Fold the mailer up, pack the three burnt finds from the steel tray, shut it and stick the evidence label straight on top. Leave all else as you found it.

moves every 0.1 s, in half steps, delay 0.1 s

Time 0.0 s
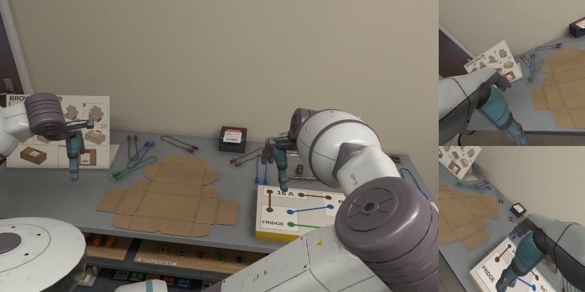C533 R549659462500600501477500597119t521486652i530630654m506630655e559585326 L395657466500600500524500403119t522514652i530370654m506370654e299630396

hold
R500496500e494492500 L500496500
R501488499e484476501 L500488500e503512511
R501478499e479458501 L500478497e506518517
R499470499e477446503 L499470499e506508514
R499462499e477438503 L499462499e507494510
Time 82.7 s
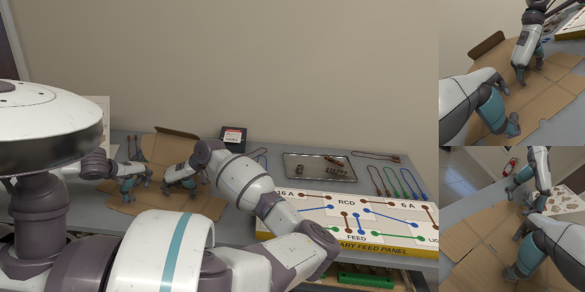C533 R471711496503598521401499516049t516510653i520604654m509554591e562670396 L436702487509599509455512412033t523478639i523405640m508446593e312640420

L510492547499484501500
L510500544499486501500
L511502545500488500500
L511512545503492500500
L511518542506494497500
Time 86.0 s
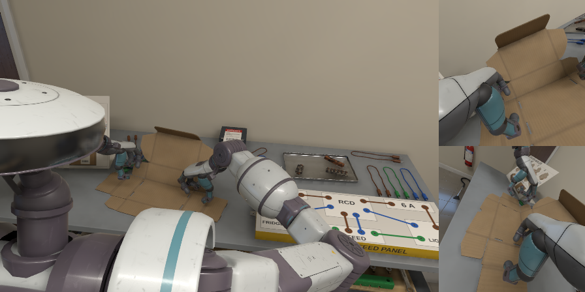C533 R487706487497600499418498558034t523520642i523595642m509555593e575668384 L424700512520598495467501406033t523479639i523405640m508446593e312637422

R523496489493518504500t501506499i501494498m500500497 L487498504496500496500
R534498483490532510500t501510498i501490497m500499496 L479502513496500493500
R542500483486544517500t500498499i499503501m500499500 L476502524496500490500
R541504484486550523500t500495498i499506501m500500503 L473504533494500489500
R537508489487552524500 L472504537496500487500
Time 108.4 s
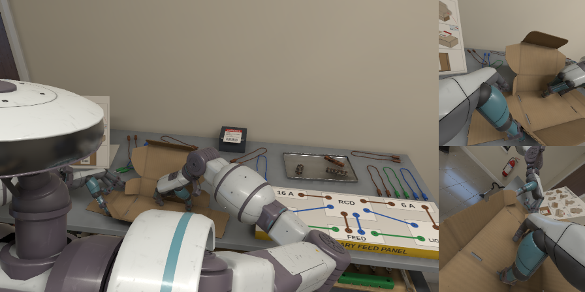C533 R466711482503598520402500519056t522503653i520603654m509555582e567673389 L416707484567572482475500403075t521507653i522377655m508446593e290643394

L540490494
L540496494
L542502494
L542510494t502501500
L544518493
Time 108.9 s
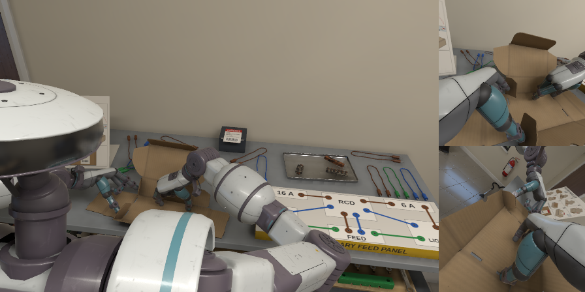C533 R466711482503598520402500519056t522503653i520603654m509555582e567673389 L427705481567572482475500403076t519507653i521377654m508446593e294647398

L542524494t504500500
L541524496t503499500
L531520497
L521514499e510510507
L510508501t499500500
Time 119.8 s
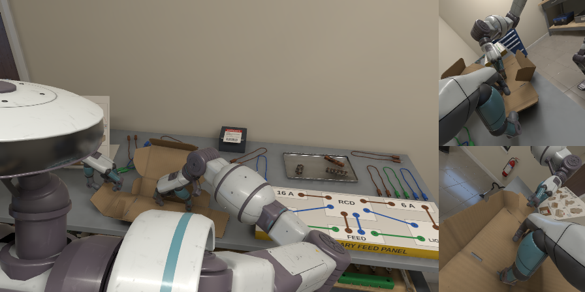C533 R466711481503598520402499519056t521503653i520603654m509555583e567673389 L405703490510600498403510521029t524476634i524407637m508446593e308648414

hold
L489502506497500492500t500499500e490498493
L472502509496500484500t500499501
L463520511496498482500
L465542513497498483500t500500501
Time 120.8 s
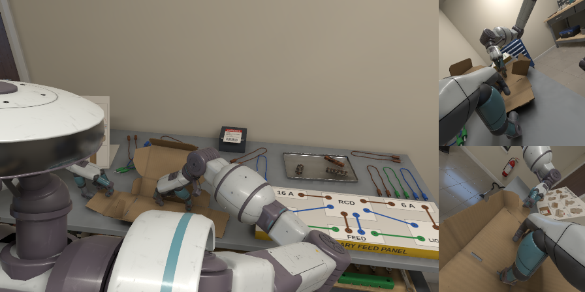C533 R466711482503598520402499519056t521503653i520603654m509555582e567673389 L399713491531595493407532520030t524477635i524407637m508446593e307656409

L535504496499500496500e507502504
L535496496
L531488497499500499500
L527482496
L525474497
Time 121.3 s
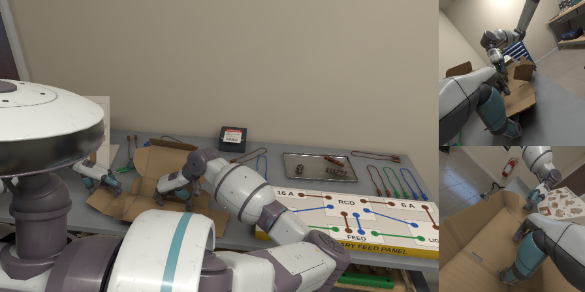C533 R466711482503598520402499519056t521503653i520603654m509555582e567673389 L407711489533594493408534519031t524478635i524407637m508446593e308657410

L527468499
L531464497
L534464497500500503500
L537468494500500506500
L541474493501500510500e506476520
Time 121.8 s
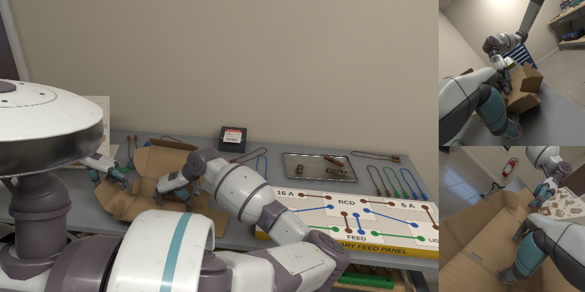C533 R466711482503598520402499519056t521503653i520603654m509555582e567673389 L415701487532595493407532519031t524478635i524407637m508446593e308654411

L545476491503500514500
L547480490503500517500t500500501
L547486490503500517500
L544490493503500514500
L537496494501500513500
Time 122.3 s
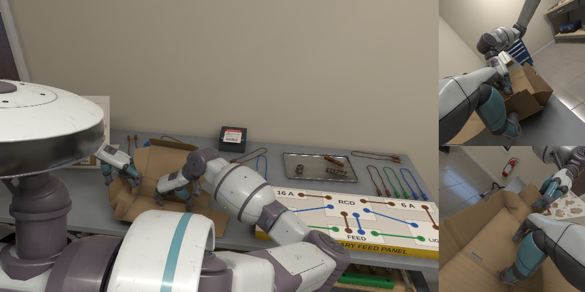C533 R466711482503598520402499519056t521503653i520603654m509555582e567673389 L426694483518598496404518520032t523478636i524407637m508446593e312648417

L514504500500500508500t501499500
L487510507m500499500
L459516516500500503500
L441518520501500504500e477490483
L432512523t500499499e473486482
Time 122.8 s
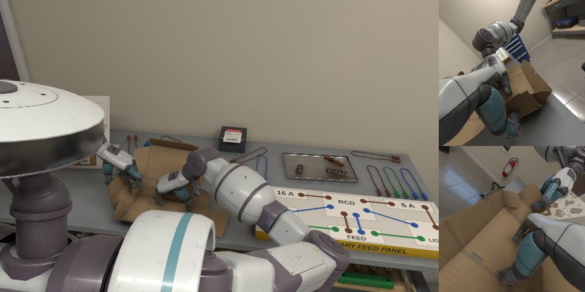C533 R466711482503598520402499519056t521503653i520603654m509555582e567673389 L421696484511599498403511521032t524478636i524407637m508445593e312646418

L428504524m500501500e472486480
L434496521499500501500
L441480520500500503500
L462456513500500506500
L483438506500500508500
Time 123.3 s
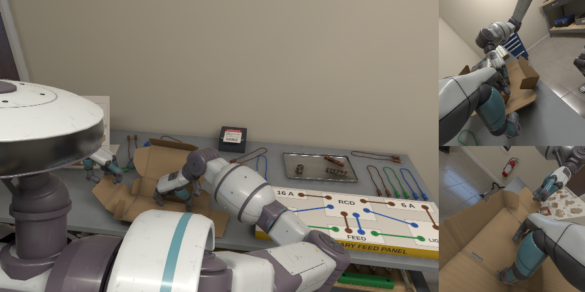C533 R466711482503598520402499519056t521503653i520603654m509555582e567673389 L406693488510599498403510521031t524477635i524407637m508446593e306643414

L497456503t500501500
hold
L500506506
hold
hold
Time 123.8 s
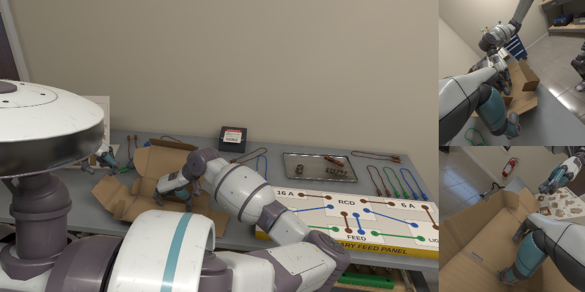C533 R466711482503598520402499519056t521503653i520603654m509555582e567673389 L405685488507600499402507521031t524478635i524407637m508446593e305639415

hold
Lt500500501i499498502
Lt501506509i498491511
Lt500518516i497478516
Lt500528515i498471512
Lt498527507i500478504
Lt499516501
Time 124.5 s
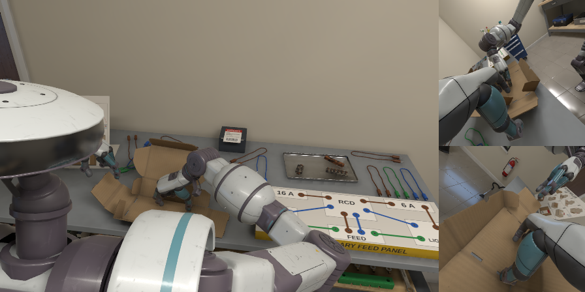C533 R466711482503598520402499519056t521503653i520603654m509555582e567673389 L405685488507600499402507521070t524502653i521377654m508446593e305639415

Lt498506499i501496499
Lt498503499
Lt499502499
hold
R504522501t500509501i501497501 L513502501503500500500t500492501i500510502
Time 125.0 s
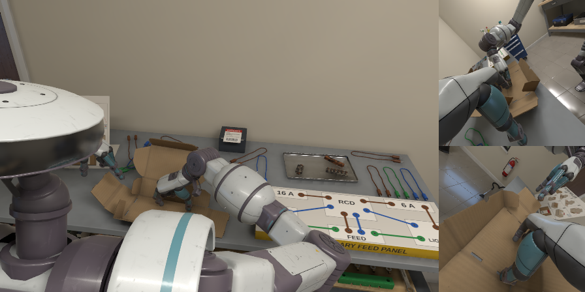C533 R466711482503598520402499519056t521503653i520603654m509555582e567673389 L405685488507600498402507521085t522513652i522371653m508446593e305639415

R506502500t500503501i501504502m500500504 L535502493506500500500t500488502i500513502e501494504
R520482494494504500500t500496501i501511501m500499509 L552500484507500501500t499487501i499514501
R541466484490514504500t500492500i501515500m500499509 L554498480507500501500t499488500i499511500
R568462469484526507500m500500506 L554496474508500500500t500489500i500510500
R595474450476536510500 L554498474508498500500t500489500i500510500
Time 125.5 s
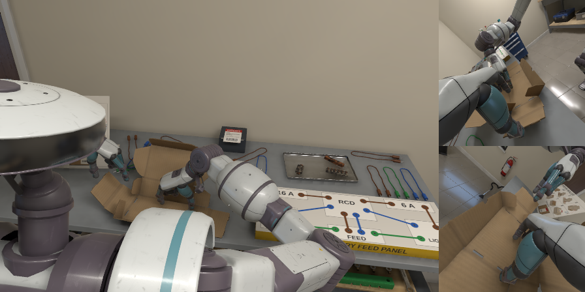C533 R472706479503599514403499526066t521499653i521617655m509554591e573670385 L415684485506600504402505521059t521497653i521389655m508446593e307639417

R605480446470544513500i500501500e573470421 L555500476508498500500t500489500i500511500
R599486452470546516500e569470419 L555502479508500500500t500489500i500511500
R576494463475548520500e555480422 L554502480508500500500t500490500i500511500
R548506472480548525500 L552502479507500501500t500491500i501511500
R528506480486548528500 L552496479508500500500t500491500i500505500
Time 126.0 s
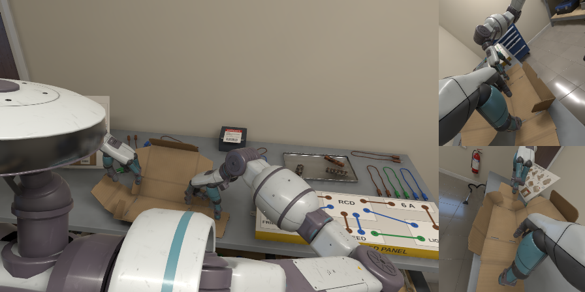C533 R496702466488599492423496564069t521497653i521619655m509554593e590665363 L430684479505599512402503521034t521480653i522406655m508446593e311640420

R521510484489550528500 L554500477508500500500t500497500i500501500
R518510484489550528500 L551502480508500500500t501495499i501508499m500500499e521500518
R517512483489550528500 L548506480507500501500t500501500i500502500m500499500e520498517
R517512483489550528500 L537518486506500500500t500498500i500501500
R518510484489550528500 L520534491t500494499i500505499m500500499
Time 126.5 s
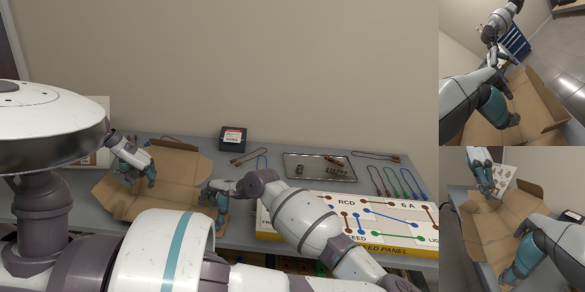C533 R499703462462592493458489590069t521497653i521619655m509554593e595665348 L442683475504598519402500521023t522473653i523414654m508446592e316640424

R516512482489550528500 L506548497t501485497i502515497m500500496
R516510482490550530500 L500552500t500499500i500499500m500500501
R514512480490550530500 L500554500
R511512477489550528500 L500554500
R501512470492540523500 L500554500t500503501
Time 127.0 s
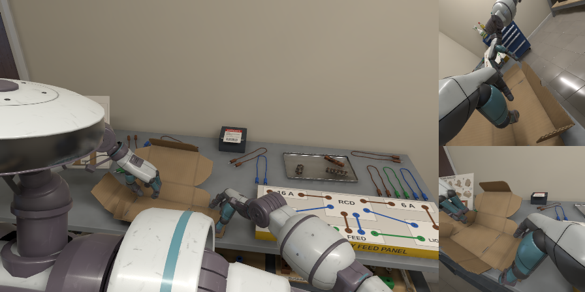C533 R503705458438578508505494600069t521497653i521619655m509554593e598666330 L445695474505598520402500521017t522468652i523416654m508446592e317646423

R484514462496520513500 L500554500e503516494
R479512467 L500550500
R489506483 L500544500
R496504496499500499500 L500538500
L499530501
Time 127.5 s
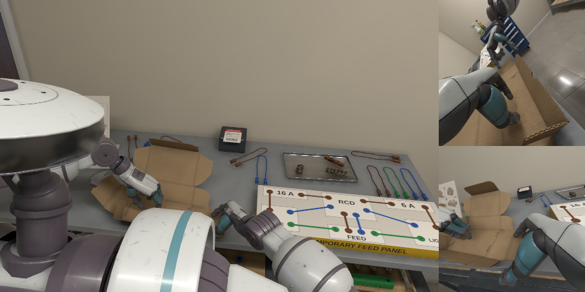C533 R501707451432572517524499597069t521497653i521619655m509554593e595672320 L445709473505598520402500521022t521471653i523413654m508446593e318652421

L500528500
L499530499
R501502501 L500534500
hold
L499534501i500499501
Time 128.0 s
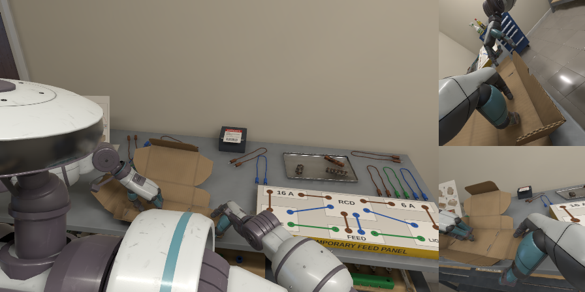C533 R500707450433572517524500597069t521497653i521619655m509554593e595672320 L445712473504598521402500520022t520472653i522413654m508446593e319653421

hold
hold
Lt502499500i500498501
hold
R500502508
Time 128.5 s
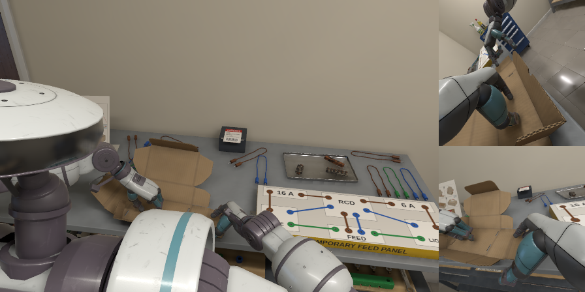C533 R500707450433572517524500597069t521497653i521619655m509554593e595672320 L445711473505598521402500520022t520472653i522414655m508446593e318653421

R501502510 Lt503499501i500497501
hold
R500502506
Lt503499501i499497501
Li499496501
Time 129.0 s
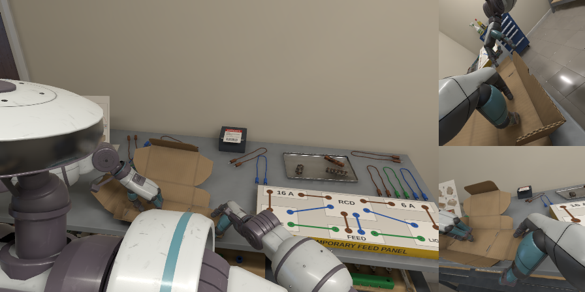C533 R500707451433572517524500597069t521497653i521619655m509554593e595672320 L445711473505598521402500520022t520472653i522414655m508446593e318653421

R483508503 L499536501
R460514500 Lt504499500
R449514503
R453510513 Li499495500
R472506528
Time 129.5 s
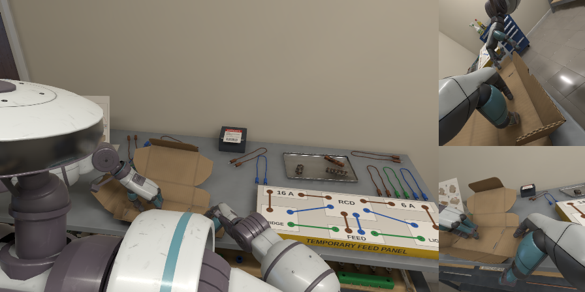C533 R491709451433572517524500597069t521497653i521619655m509554593e589681323 L445711473505598521402501521022t520471653i522413655m508446593e318653421

R492504542
R504500552e492508540
R507500555e493504541 Lt505500500
R503496554e490508541
R494492548e484512541
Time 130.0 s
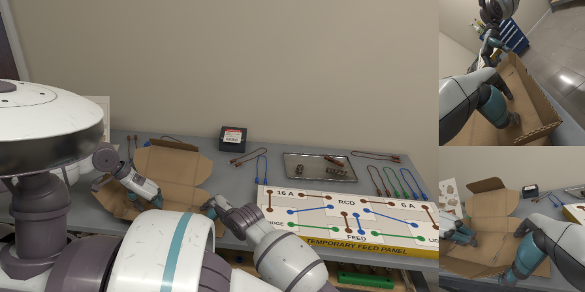C533 R491709463432572516523500597070t521496653i521619655m509554593e585685333 L445712474505598521402500521022t521472653i522413654m508446593e318653421

R482486538500502500500e480516537 Lt503498501i500498501
R467480527 Lt501495500i500503500m500500498
R456486518 Lt502491499i501507499m500501496
R451494516t502501501 Li501506499
R462504513t503501501 Lt501493499i500505499m500500496
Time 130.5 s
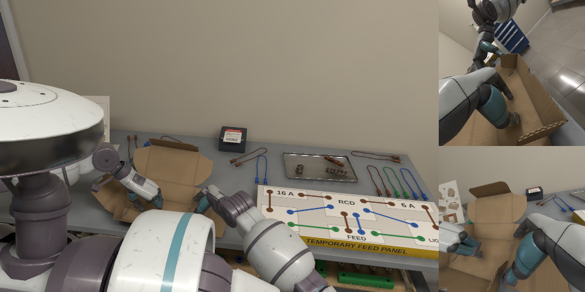C533 R482705469433572517524500597070t520497653i521619655m509554593e578690342 L445711473504598521402500520022t520472653i522414654m508446590e319653421

R482510510 Lt501494499i500504499m500500496
R520510500 Li500503500m500500496
R558510490 Li500504500m500500496
R582510486t501501500 Lt502492499i501507499m500500496
R586512487t500500499 Lm500500496
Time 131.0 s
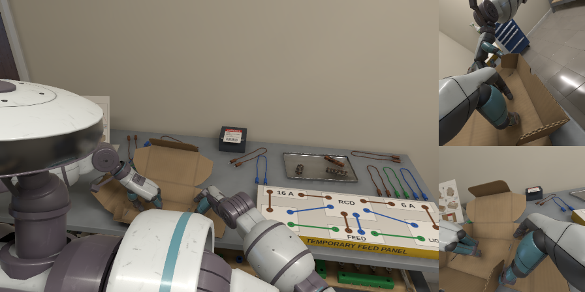C533 R487706468433572517524499597069t522497654i521619655m509554593e580689340 L445712473505598521402500520022t520472653i522413654m509446584e318653421

R579510500t499499499e551444469 Li501506499
R571512517e538452487 Lt502493499i501505499m500499498
R555510547 Lm500499498
R535508569 Lm500499499
R516508561 Lt502494500i501505500m500499499
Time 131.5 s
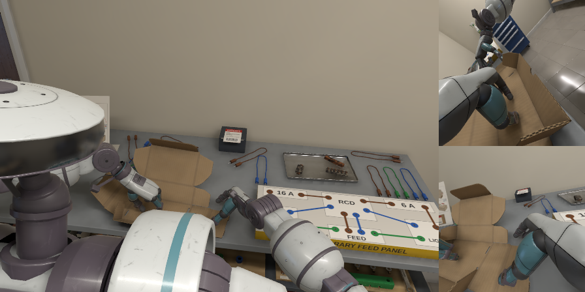C533 R506708474432572517524500597070t522497653i521619655m509554593e590677337 L445712473505598521402501520019t520469652i523415654m509445580e318653421

R506506531 Lt502494500i501506500
hold
Lt502496500i501505500
Lt501498500i500503500
Lt501500500i500502500m500501502
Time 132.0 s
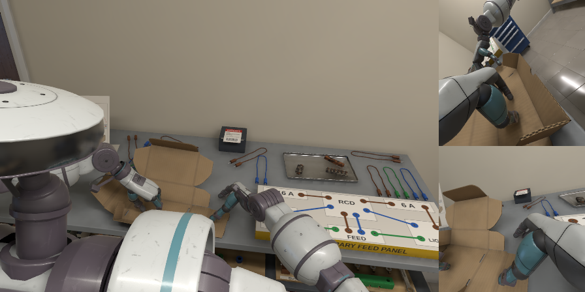C533 R507708477433572517524500597070t522497653i521619655m509554593e589678340 L445712473506598521402501520018t520468652i523415654m509444579e318653421

Li500501500m500501504
R499506504 Lt501501500i500500501m500501505
Li500499500m500500505
Lt502502501m500500504
Lm500500504
Lm500500503
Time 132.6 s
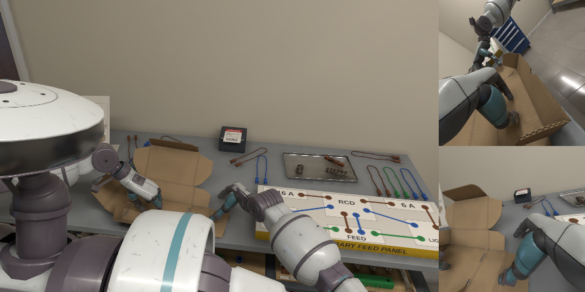C533 R507709477433572517524499597070t522497653i521619655m509554593e589678340 L445712473506598521402501520018t520468652i522414654m509445586e318653421

R494504506 Lt501501501i500501501
R472506509
R452508511497500500500 Lm500500499
R451508510 Li500499500
R460506503 Lt502502501m500501500
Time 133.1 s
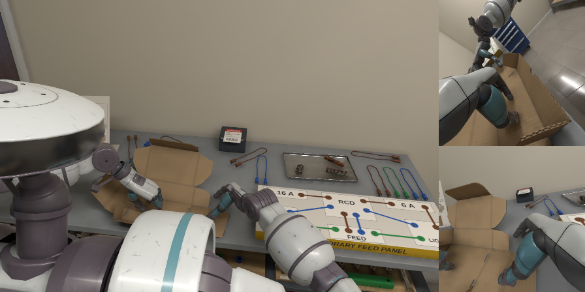C533 R501709478432572517524500597070t522497653i521619655m509554593e586682342 L445712473506598521402501520018t520468652i523415654m509446588e318653421

R473506482 Lm500500501
R480504463 Lm500500502
R482500456
R479496459 Li500499501m500500502
R473492473
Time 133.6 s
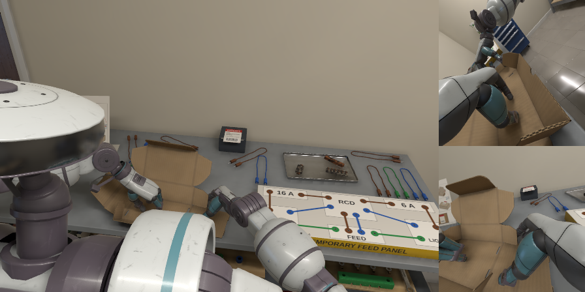C533 R494709472433572517525500597070t522497653i521620655m509554593e584685339 L445712473505598521402501520017t520468653i523414654m509446589e318653421

R465488487
R458486503i501498500e483514520
R455490511 Lm500500501
R453498516
R453508516
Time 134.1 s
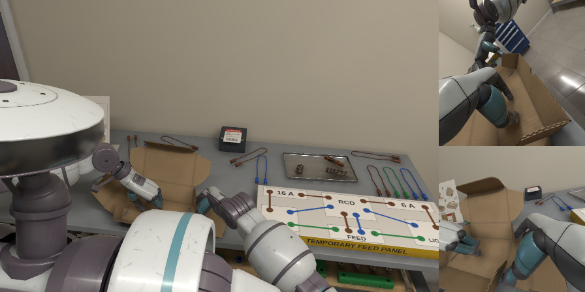C533 R483705468433572517525500597069t521497653i521618654m509554593e579690342 L445712473505598521402501520017t520468653i523415654m509446591e318653421

R453518516
R455522514t501501501
R458524514i501500501
R463522514
R476516510i500501500
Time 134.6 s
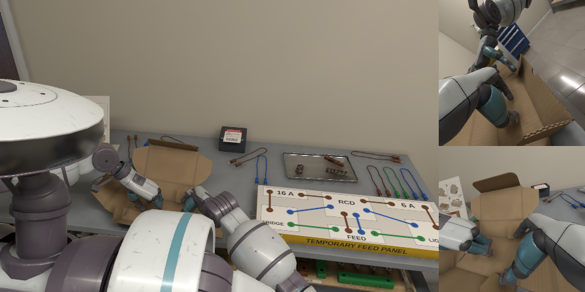C533 R471709471433572516524501597069t521497654i522618655m509554593e569698347 L445712473505598521402501520017t520468653i523415654m509446591e318653421

R490512507t501498500i500502500
R496510504t500501500i500499500
R499508504t500506501i500494501m500500497
R506504503t500510501i500490501m500499496
R520498500t499508501m500500496
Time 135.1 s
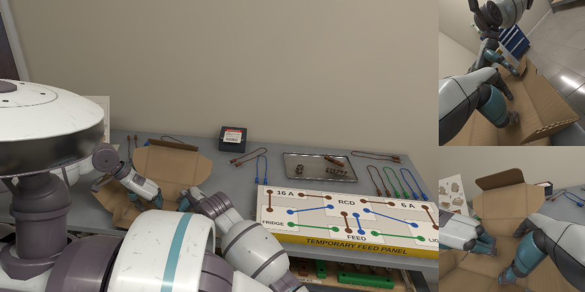C533 R469710471432572516524501597063t522501654i522614656m509554591e569698348 L445712473505598521402501520017t520468653i522415654m509446591e318653421

R540492494t499504500i500497500m500500496
R557490491t499498499i500503499m500500496e548462474
R571492489t499495499i499505499m500500496e559452466
R578498484t499494499i499506499m500500496
R581504484t500493499i500507499m500501508
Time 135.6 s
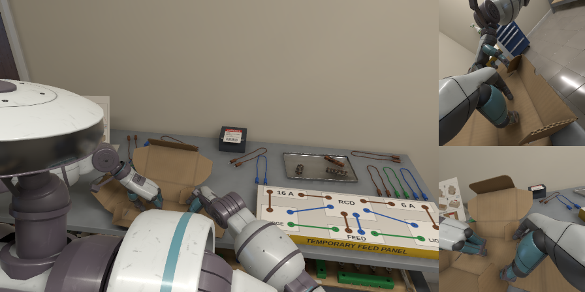C533 R483707468433572517524500597059t521503654i522612655m509554584e581688340 L445712473505598521402501520017t520468653i522415654m509446591e318653421

R572504487t500494499i500506499m500501508
R542504494m500500508
hold
hold
hold
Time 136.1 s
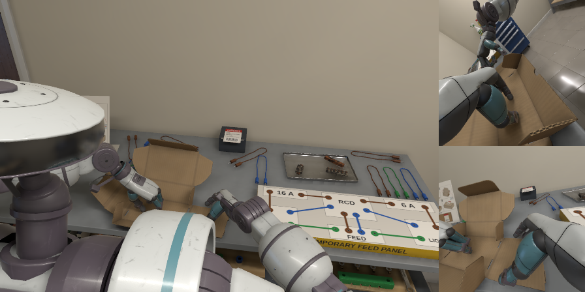C533 R495707465432572517524500597069t521497653i521619654m509554593e587682334 L445712473505598521402501520017t520468653i523415654m509446591e318653421

hold
R491510475503514500500
R482516448506526500500
R476518434507532501500
R477514441507532501500
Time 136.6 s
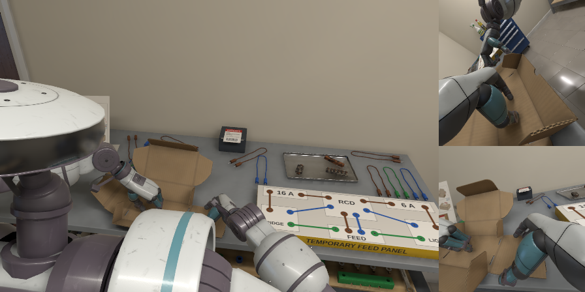C533 R493708460434571524533499594069t521497653i521619654m509554593e584687327 L445712473505598521402501521017t520468653i523415654m509446591e318653421

R469514463506524500500
R459512490503512500500e445550482
R458508509e459536513
R462504518e467528527
R469496523e473524533
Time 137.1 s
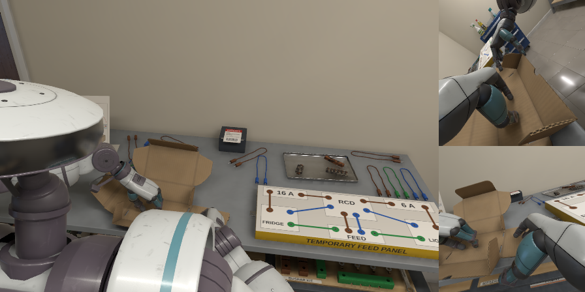C533 R483711452439570538548495587069t521497653i521619654m509554593e567704317 L445712473505598521402501520017t520468653i522415654m509446591e318653421

R473488527e479518535
R482484533e483512540
R489480540e487506544
R497482542e493502544
R501486541e496500538
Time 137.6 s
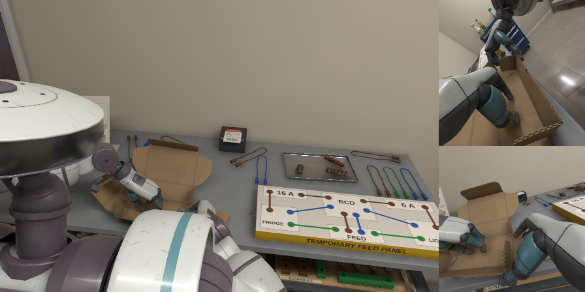C533 R478706460439570538548494588070t519496653i521619654m509554593e563706328 L445712473505598521402501521017t520468653i523415654m509446591e318653421

R504494530t503501501e497500525
R503498517e499500510
R503504503t504503501e500500497
R503508492t504504501e503500486
R513514476e513494465
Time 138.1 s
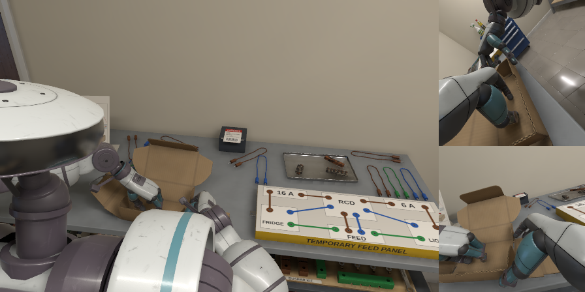C533 R479704464439570538548495588071t520495653i521619654m509554593e563706331 L445712473505598521402501521017t520468653i523415654m509446591e318653421

R525516466e527484450
R541516473500496503500t500502500
R551512491500490506500
R550502518499480510500t499499499
R544494538497472514500t498498499
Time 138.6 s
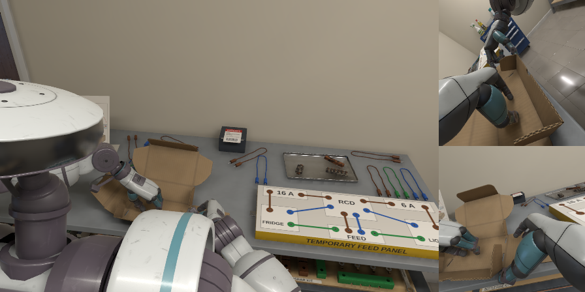C533 R486707457437568536545495589068t523499654i521619654m509554593e572699321 L445712473505598521402501520017t520468653i522415654m509446591e318653421

R542488548499470516500t498499500
R541488547499472516500t499499500
R530490532499484510500
hold
hold
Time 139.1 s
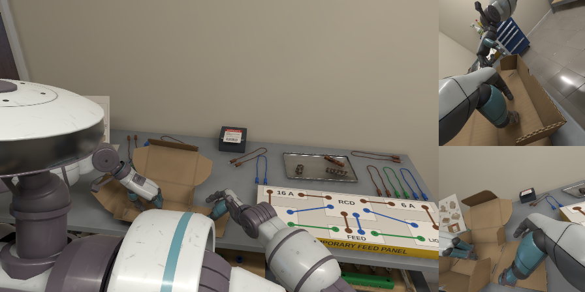C533 R496703465423561520525500597069t521497653i521619654m509554593e591678330 L445712473505598521402501521017t520468653i523415654m509446591e318653421

hold
hold
Rt500495500i501507498m499502505
Rt500483496i503519492m498515526
Rt500469487i506528486m497556546
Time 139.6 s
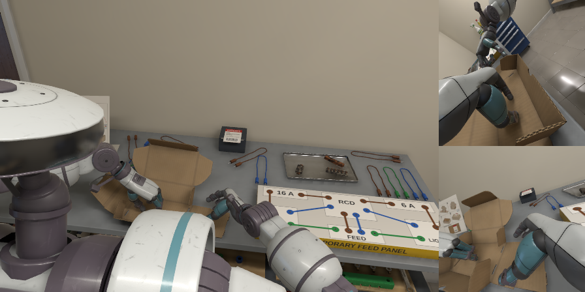C533 R496703465423560520525500597072t521495653i522621654m509554595e591678330 L445712473505598521402501521017t520468653i523415654m509446591e318653421

Rt502468481i507533479m498588534
R501504504t500477482i505522484m499581511
Rt498490490
Rt499496495i501503497m500521493
Rm500511495
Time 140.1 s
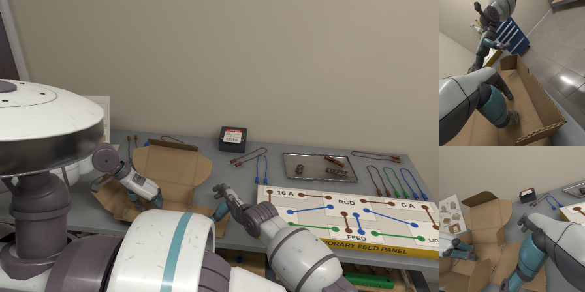C533 R496703465423560520525500597119t521456632i530659631m506651636e591678330 L445712473505598521402501521017t520468653i522415654m509446591e318653421

R499506507500496500500
R486524520500486500500t500500499
R473540533499476501500
R466544537499474501500
R466536534500478500500
